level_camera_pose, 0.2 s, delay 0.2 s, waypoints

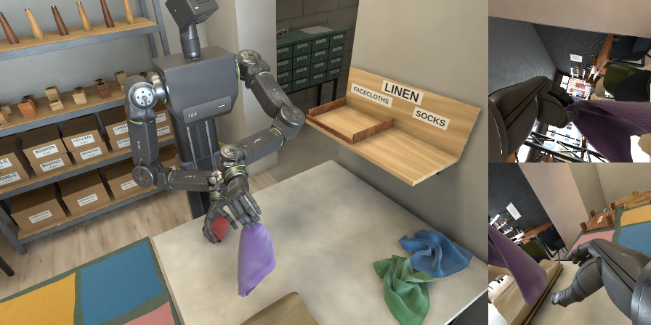R -118 721 625, 55 38 -74, -80 0 -60, 65, tips 12 0 104, 18 78 106, 3 78 105, -10 79 102, -23 78 91. L -26 536 493, 51 61 -61, 30 54 79, 3, tips 14 -34 103, 18 -49 105, 4 -50 105, -11 -44 102, -23 -45 91. Base. Camera 907, -4 58 81, 100 8 0
R471680406555538426420500440065t500500500i500500500m500500500r500500500l500500500 L494634373551561439530554579003t500500500i500500500m500500500r500500500l500500500 B500500500

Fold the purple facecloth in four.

Rt500501500r500499500l499502499 L496634371557555439549537579000t500491497i500506498m500504498r500499500
